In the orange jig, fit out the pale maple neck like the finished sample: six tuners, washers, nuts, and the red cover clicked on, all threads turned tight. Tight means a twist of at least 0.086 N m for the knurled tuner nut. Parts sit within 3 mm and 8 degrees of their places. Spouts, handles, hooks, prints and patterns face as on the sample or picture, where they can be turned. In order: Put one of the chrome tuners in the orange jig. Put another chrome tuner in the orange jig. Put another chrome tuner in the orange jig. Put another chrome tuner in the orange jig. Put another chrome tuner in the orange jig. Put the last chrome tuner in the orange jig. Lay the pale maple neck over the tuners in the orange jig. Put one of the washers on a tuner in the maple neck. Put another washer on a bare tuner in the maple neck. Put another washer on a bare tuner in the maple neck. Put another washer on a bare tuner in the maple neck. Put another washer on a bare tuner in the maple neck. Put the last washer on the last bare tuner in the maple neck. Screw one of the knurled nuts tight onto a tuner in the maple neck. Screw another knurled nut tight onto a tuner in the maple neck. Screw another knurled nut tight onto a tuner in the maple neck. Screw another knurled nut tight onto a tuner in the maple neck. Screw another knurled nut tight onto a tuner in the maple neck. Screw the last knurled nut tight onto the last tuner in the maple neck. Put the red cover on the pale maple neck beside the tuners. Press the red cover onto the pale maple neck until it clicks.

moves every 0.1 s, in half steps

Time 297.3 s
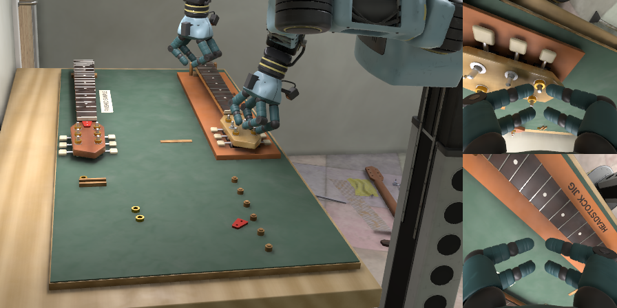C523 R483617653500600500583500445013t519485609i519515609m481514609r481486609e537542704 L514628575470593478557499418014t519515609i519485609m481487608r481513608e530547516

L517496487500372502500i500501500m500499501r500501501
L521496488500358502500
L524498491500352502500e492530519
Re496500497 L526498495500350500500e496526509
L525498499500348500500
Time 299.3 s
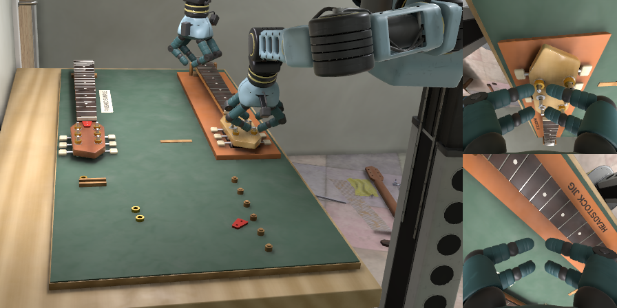C523 R483617653500600500583500445013t519485609i519515609m481514609r481486609e537542704 L517628583491593535403499477013t519515609i519486609m481486609r481514609e543557493

L481502492502350500500
L486502489502366500500e483518523
L488502489502390502500t500495500i500505500m500504501r500495501e478512530
L493500493502428502500e483508521
Lt500495500i500505500m500505500r500495500
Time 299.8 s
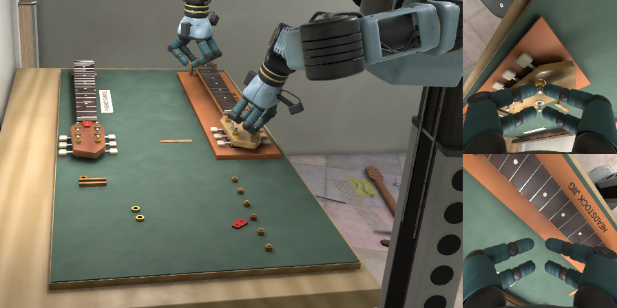C523 R483617654500600500583500445013t519485609i519515609m481514609r481486609e537542704 L514628581468593519449500414006t519511609i519489609m481489609r481510609e540560497

Lt500499500i500500499m500505500r500495500
Li500499500m500505500r500495500
Lm500505500r500496500
L502500498t500494496i500509494m500507494r500493494
Lt500488491i500517487m500514486r500486486
Lt500485487i500522479m500519479r500481479
Lt500486488i500521481m500516483r500483483
Lt500488491i500518485m500513489r500487488
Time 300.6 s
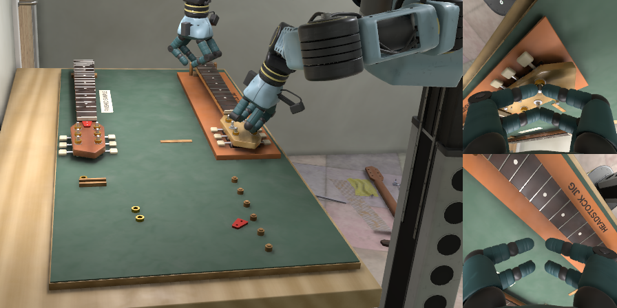C523 R483617654500600500583500445013t519485609i519515609m481514609r481486609e537542704 L514628581467593518452500413004t519510609i519490609m481495607r481505608e540560497

Lt500491494i500514490m500509493r500491493
Lt500492495i500512492m500507495r500492494
Lt500491494i500513490m500508493r500491493
Lt500490492i500515488m500511491r500489490
L504500501500514500500t500488490i500518484m500514487r500486487
L505500505500540500500t500487488i500520482m500515485r500485485
L511502508500574500500t500487489i500519483m500515486
L514502509500606500500t500489492i500516487m500511491r500488490
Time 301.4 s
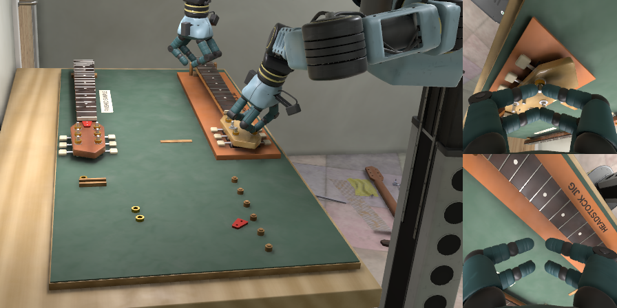C523 R483617653500600500583500445013t519485609i519515609m481514609r481486609e537542704 L515628582473593525431500428004t519510609i519490609m481495607r481505607e541559495

L519502508500626500500t500488490i500518484m500513488r500487488e514478480
L521502506500636500500t500487489i500520482m500515486r500485486e506482491
L522500502502640500500t500486487i500521479m500516483r500483483e498490502
L522500500502640500500t500485486i500522478m500517482r500483482e486502518
L523500497502640498500m500517483e478510528
